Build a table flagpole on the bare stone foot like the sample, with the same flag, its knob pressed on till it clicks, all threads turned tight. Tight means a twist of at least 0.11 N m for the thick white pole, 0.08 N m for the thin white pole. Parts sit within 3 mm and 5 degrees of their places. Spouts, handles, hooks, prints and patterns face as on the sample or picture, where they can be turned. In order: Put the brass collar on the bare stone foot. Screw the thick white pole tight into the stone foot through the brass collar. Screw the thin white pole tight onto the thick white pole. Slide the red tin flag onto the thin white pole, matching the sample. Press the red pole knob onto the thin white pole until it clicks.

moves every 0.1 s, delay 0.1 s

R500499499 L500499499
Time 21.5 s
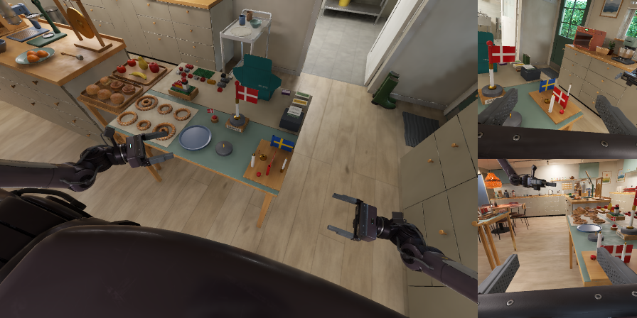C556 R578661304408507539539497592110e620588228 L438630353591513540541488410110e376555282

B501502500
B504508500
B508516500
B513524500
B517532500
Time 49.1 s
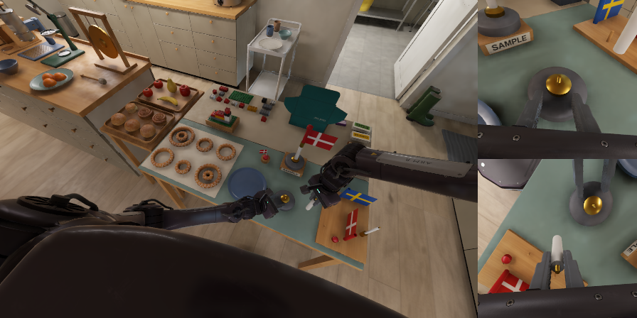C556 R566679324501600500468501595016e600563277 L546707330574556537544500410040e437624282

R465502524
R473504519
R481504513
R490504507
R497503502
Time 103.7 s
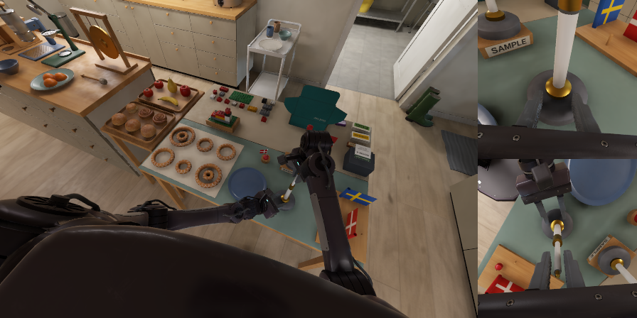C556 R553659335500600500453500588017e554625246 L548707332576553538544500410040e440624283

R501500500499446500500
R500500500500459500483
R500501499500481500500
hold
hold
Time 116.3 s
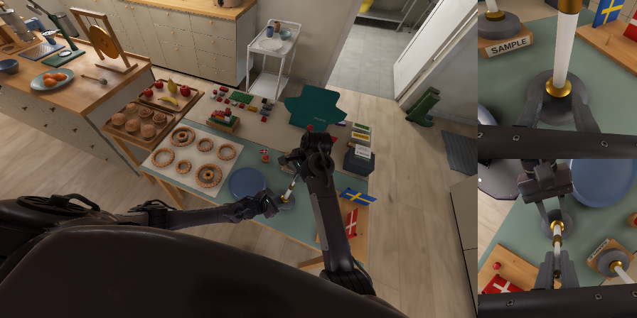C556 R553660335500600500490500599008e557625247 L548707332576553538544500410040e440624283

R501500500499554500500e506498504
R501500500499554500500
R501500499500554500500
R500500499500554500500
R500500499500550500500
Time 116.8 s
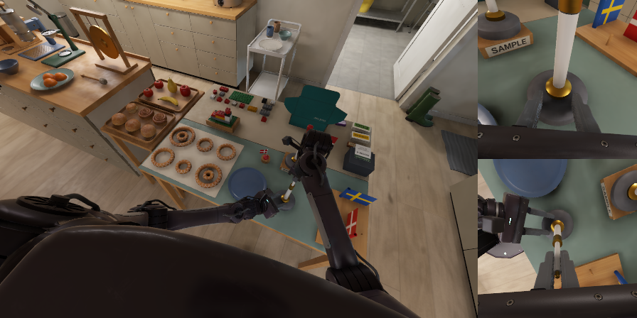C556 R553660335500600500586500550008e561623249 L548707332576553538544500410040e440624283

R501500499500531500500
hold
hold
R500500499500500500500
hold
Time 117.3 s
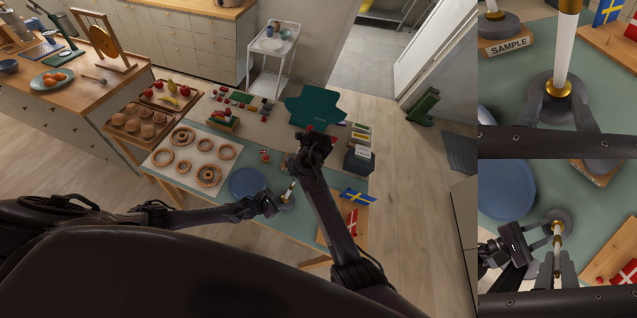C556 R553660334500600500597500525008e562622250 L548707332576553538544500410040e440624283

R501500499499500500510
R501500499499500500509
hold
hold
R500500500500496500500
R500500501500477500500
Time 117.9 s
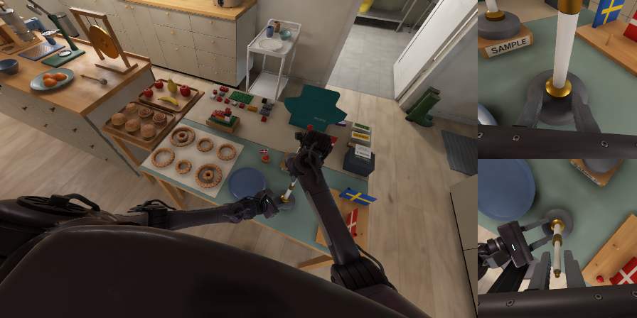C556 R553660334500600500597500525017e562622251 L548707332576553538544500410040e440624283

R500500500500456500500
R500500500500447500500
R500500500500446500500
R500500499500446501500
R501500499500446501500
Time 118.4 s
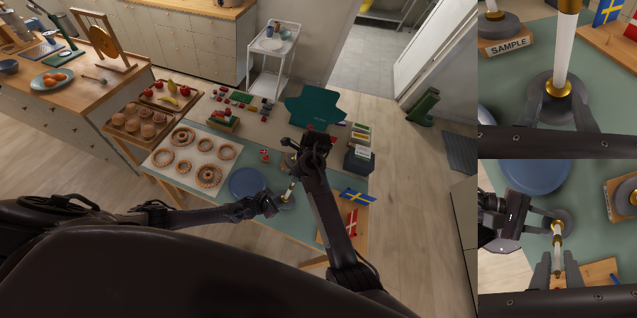C556 R553660334500600500534500594017e558624248 L548707332576553538544500410040e440624283

R501500500500446500500
R501500500500446500500
R501500500500446500500
R500500500500446501500
R500500500500446501500
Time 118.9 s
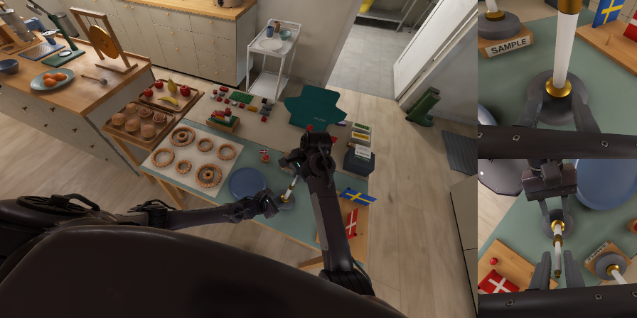C556 R553660335500600500436500577017e553625246 L548707332576553538544500410040e440624283

R500500500500450500483
R501500500500470500500
R500500499500490500500
hold
R501500500500504500500
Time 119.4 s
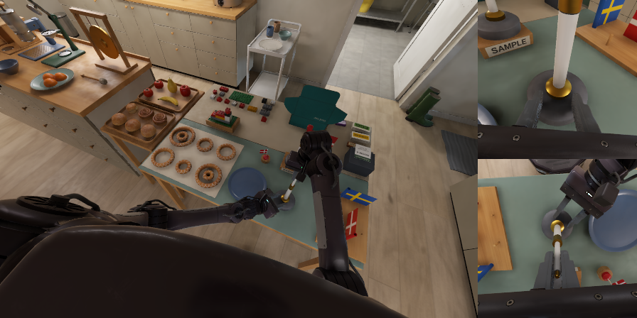C556 R553660334500600500407500538008e551625246 L548707332576553538544500410040e440624283

R501500500500523500500
R500500500500544500500
R500500500500553500500
R501500499500554500500
R500500499500554500500
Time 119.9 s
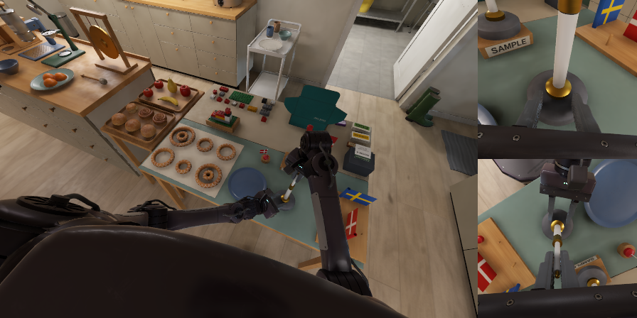C556 R553660335500600500459500591008e554625246 L548707332576553538544500410040e440624283

R500500500500554500500
R500500500500554500500
R501500499500554500500
R500500499500554500500e506498505
R500500500499554500500
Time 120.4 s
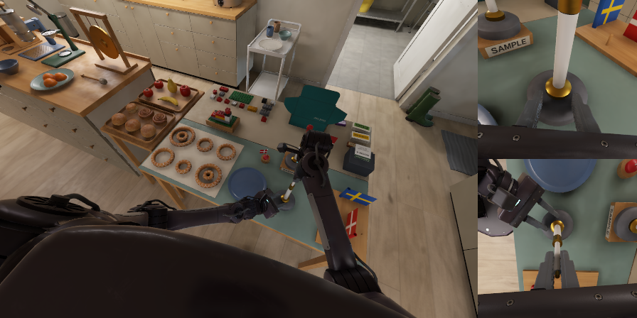C556 R553660334500600500559500581008e559624248 L548707332576553538544500410040e440624283

R501500500499554500500
R500500499500550500500
R500500499500531499500
hold
R501500500499501500500
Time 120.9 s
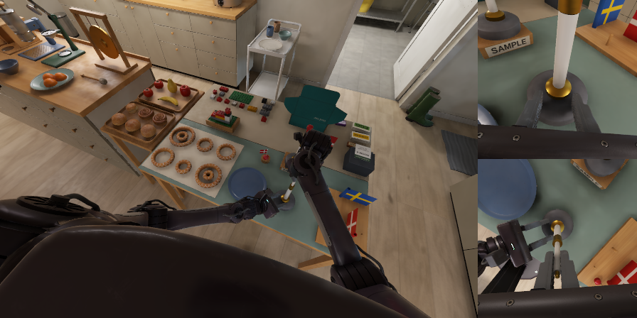C556 R553660334500600500597500525008e563622251 L548707332576553538544500410040e440624283

hold
hold
R500500499500500500510
R500500499500500500509
hold
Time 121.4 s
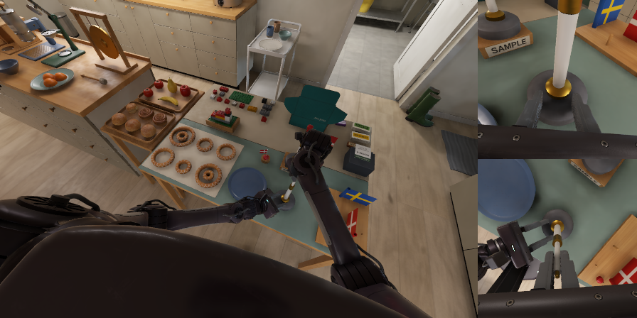C556 R553660334500600500597500525008e563622251 L548707332576553538544500410040e440624283

hold
R501500500500496500500
R501500500500477500500
R500500500500456500500
R500500500500447500500
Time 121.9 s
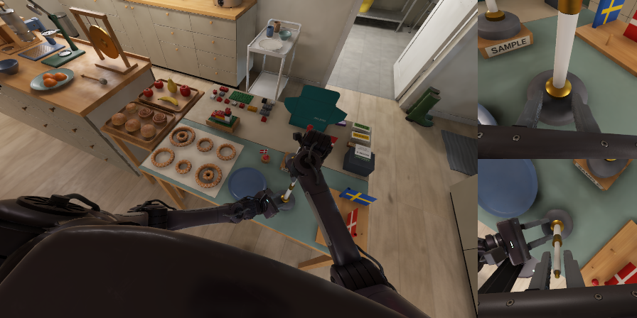C556 R553660334500600500582500557017e561623249 L548707332576553538544500410040e440624283

R501500500500446500500
R500500499500446500500
R500500499500446500500
R501500500500446500500
R501500500500446500500
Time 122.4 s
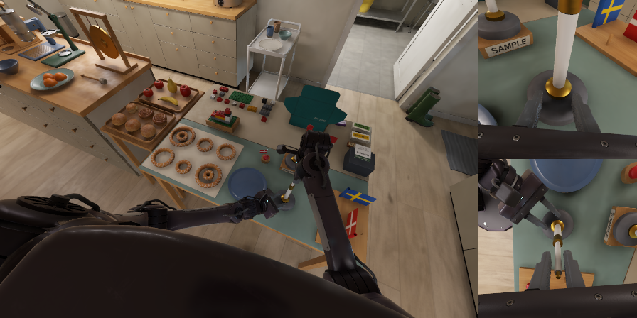C556 R553660334500600500492500600017e556625247 L548707332576553538544500410040e440624283

R500500500500446500500
R500500500499446500500
R501500500499446500500
R501500500500450501483
R500500499500470501500
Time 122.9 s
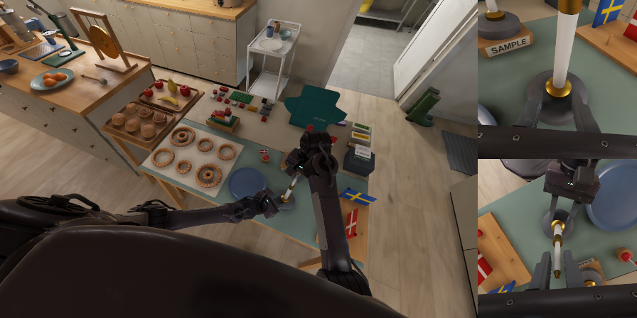C556 R553660335500600500411500546017e551625246 L548707332576553538544500410040e440624283

R500500499500491500500
hold
R501500500500503500500
R501500500500522500500
R501500500500544500500
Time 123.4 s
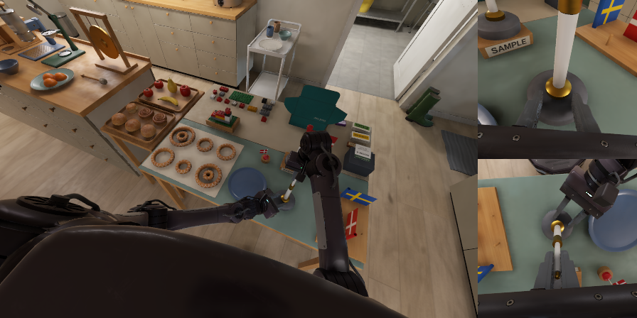C556 R553660334500600500410500544008e552625246 L548707332576553538544500410040e440624283

R501500500500553499500
R501500500500554499500
R501500500500554500500
R501500500500554500500
R501500500500554499500e507499503
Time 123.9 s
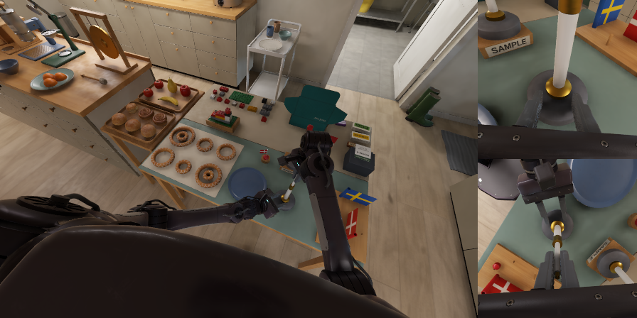C556 R553660335500600500489500599008e557624247 L548707332576553538544500410040e440624283

R501500499500554499500
R501500499500555500500
R501500499500554500500
R501500499500554500500
R501500499499550500500
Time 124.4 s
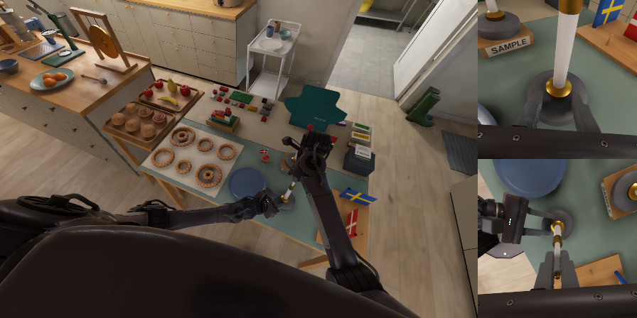C556 R553660334500600500580500559008e561623249 L548707332576553538544500410040e440624283

R501500499499531500500
hold
hold
R500500499500500499500
hold
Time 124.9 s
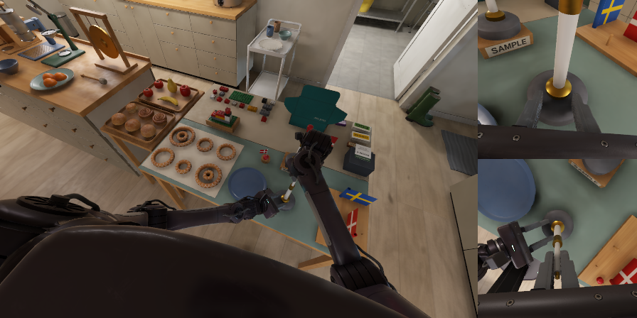C556 R553660334500600500597500525008e562622250 L548707332576553538544500410040e440624283

R501500499
R501500499499499500510
R501500499499499500509
hold
hold
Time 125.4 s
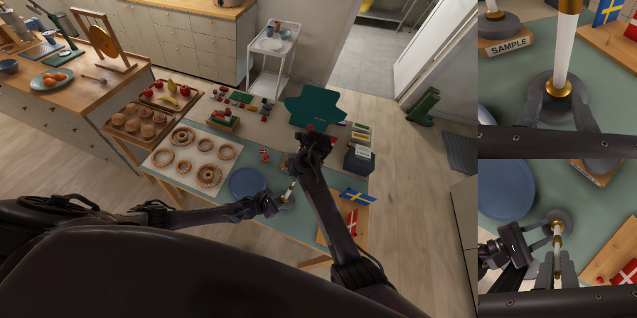C556 R553660334500600500597500525015e562622251 L548707332576553538544500410040e440624283

R500500499500500500500
hold
R500500500500496500500
R501500500500477500500
R501500500500456500500
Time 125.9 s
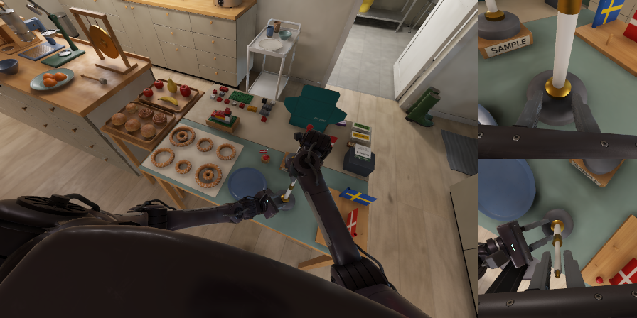C556 R553660334500600500592500539017e562623250 L548707332576553538544500410040e440624283

R500500500500447500500
R500499500500446500500
R500500500500446500500
R501500500500446500500
R501500500500446501500
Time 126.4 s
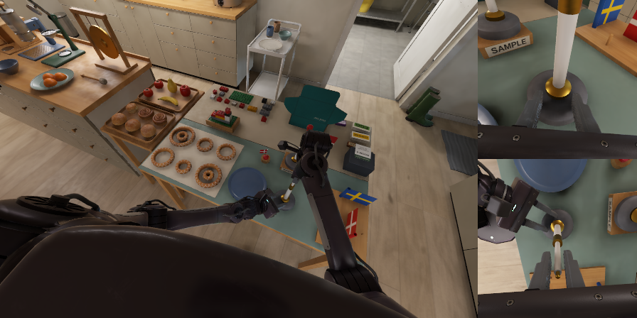C556 R553660335501600500513500599017e557624247 L548707332576553538544500410040e440624283

R500500500500446501500
R500500499500446500500
R500500499500446500500
R501500500500446500500
R501500500500450500483
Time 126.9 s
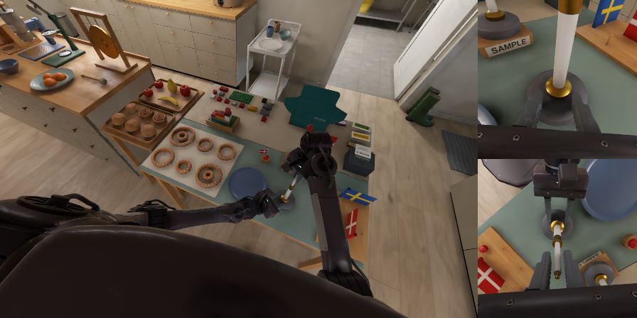C556 R553660335500600500428500569017e552625246 L548707332576553538544500410040e440624283

R501500500500470500500
R500500500
R500500500500499500500
R500500499500503500500
R501500499500523500500
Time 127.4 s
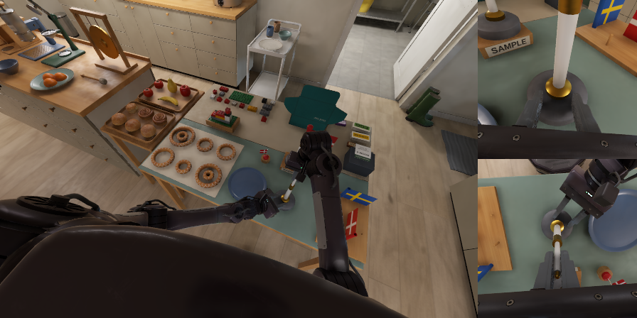C556 R553660335500600500408500538008e551625246 L548707332576553538544500410040e440624283

R501500500500544500500
R500500500500553500500
R500500499500554500500
R500500499500554500500
R500500500500554500500
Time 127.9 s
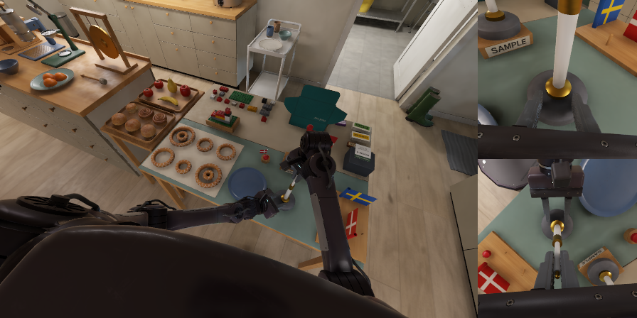C556 R553660334500600500469500595008e556625246 L548707332576553538544500410040e440624283

R500500500500554500500
R501500499500554500500e505498504
R500500500500554500500
R500500500500554500500
R501500500500554500500
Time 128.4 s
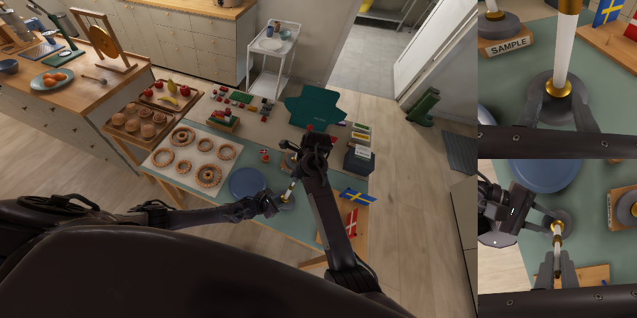C556 R553661335500600500567500575008e560624249 L548707332576553538544500410040e440624283

R501500499500550500500
R500500500500531500500
R500500500500511500500
hold
hold
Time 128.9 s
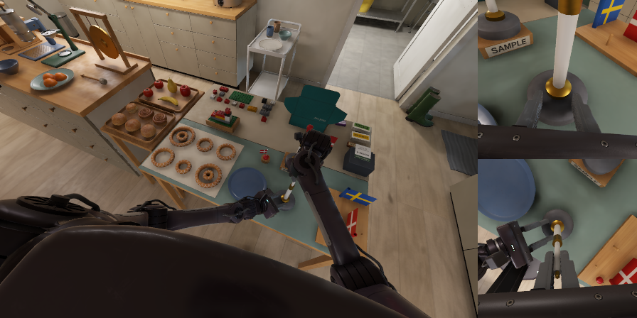C556 R553661335500600500597500525008e562622251 L548707332576553538544500410040e440624283

R500500500500500500540
R500500500500500500540
R501500500500500500540
R500500500500500500540
R500500500500500500540
R501500500500500500540
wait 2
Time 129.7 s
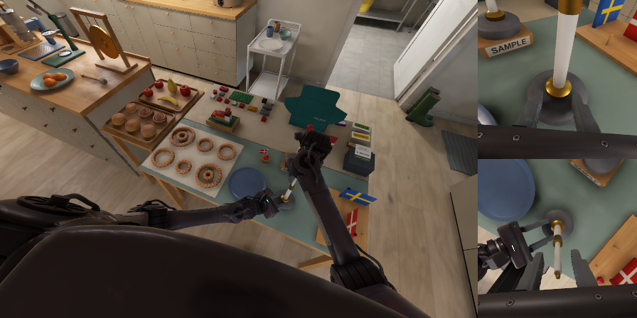C556 R553661335500600500597500525048e562622251 L548707332576553538544500410040e440624283

hold
hold
hold
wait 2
R500500499
R501500499504489499500
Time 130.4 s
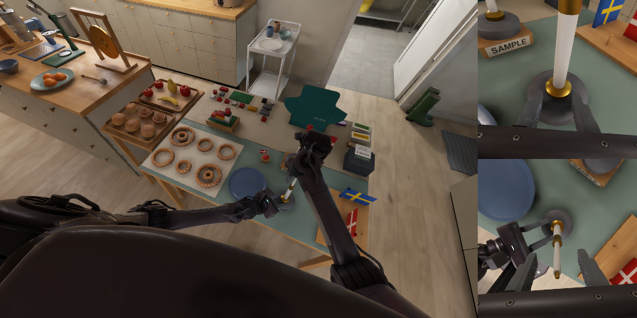C556 R553661334500600500597500525056e562622251 L548707332576553538544500410040e440624283

R501500499510470498500
R501500499513457496500
R501500500513453493500
R501500501512453491500
R501500502510454489500
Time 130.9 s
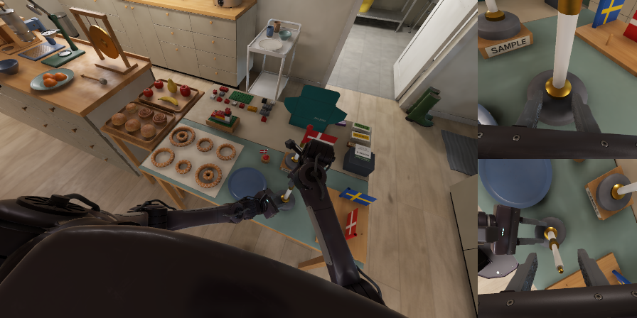C556 R553660335501598520560483578056e557628237 L548707332576553538544500410040e440624283

R501500502508454488500
R501500502506454486500
R500500501505455485500
R500500501504455484500
R500499501504455484500
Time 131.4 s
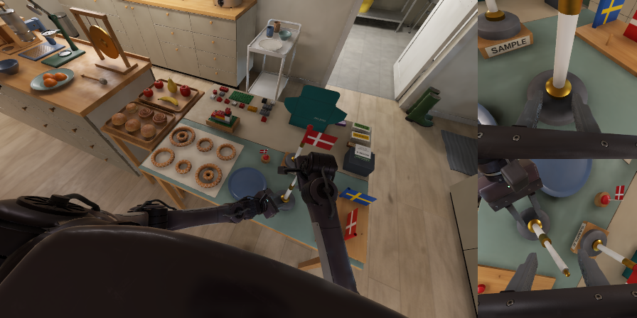C556 R553660336502594535464468587056e555629228 L548707332576553538544500410040e440624283

R500499501503456483500
R499500500503456482500
R500500500503456482500
R500500501504456482500
R500500501505457481500e514499498
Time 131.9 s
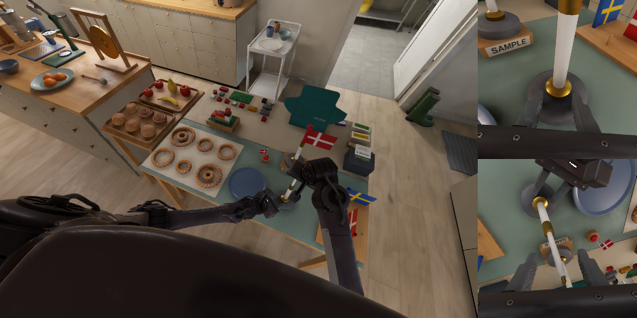C556 R553660336500591541407485533056e557629225 L548707332576553538544500410040e440624283

R500500500505457480500
R500499500506458479500
R499500500505468484500
R500500499502485493500
hold
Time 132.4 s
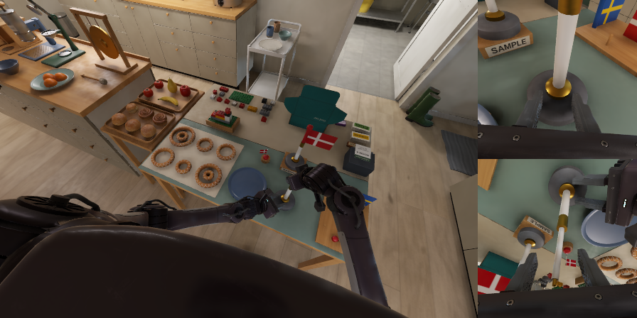C556 R553660336499587550409519464056e568628224 L548707332576553538544500410040e440624283

R499500500500500500500
hold
hold
Re508498504
Re519495509
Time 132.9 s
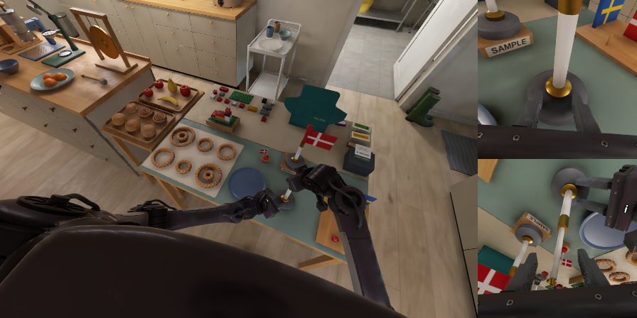C556 R553660336498587550409519463056e570628225 L548707332576553538544500410040e440624283

Re526492511
R500500501e528490513
Re530487514
Re531485515
Re531482515
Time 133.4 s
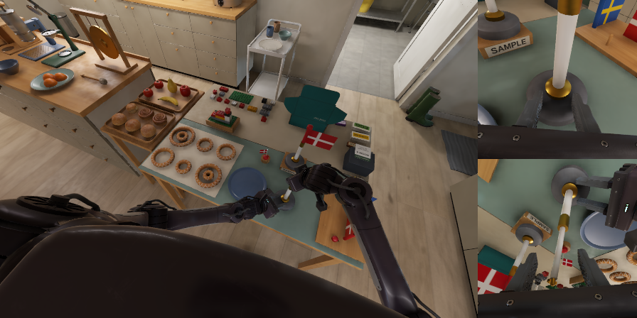C556 R553660336499587550409520464056e586621232 L548707332576553538544500410040e440624283

Re530479516
Re529477517
Re527476517
Re525474517
Re523472518
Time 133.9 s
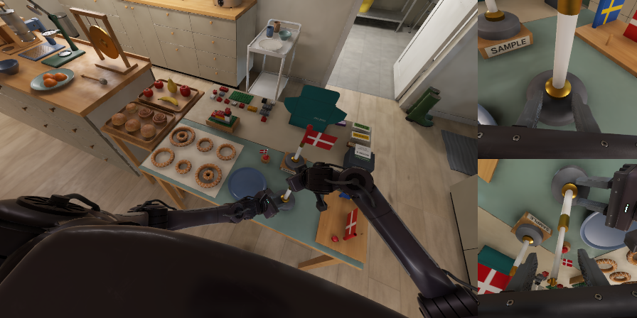C556 R553660336499587550409520464056e602608241 L548707332576553538544500410040e440624283

Re520471518
Re517471518
Re515471518
Re512471518
Re510470518
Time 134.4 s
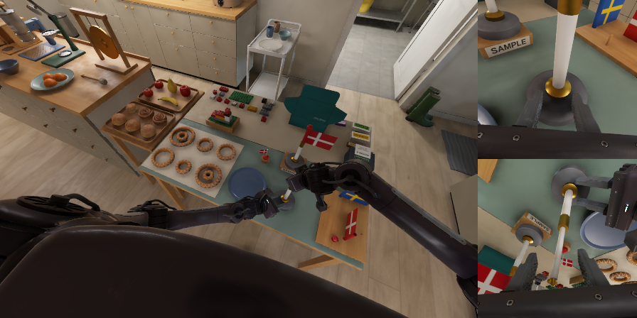C556 R553660336499587550409520464056e611592250 L548707332576553538544500410040e440624283

Re508469518
Re505469518
R500500499e502473516
Re501485509
hold
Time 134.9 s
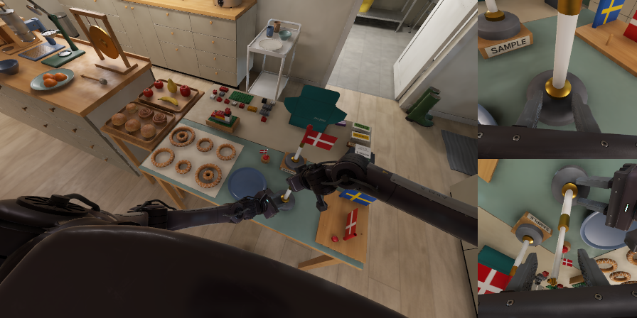C556 R553660336499587550409519464056e613578258 L548707332576553538544500410040e440624283

hold
R500500500500482490500
R499500500500464479500
R499500500500458476500e497481513
R499501500500457476500
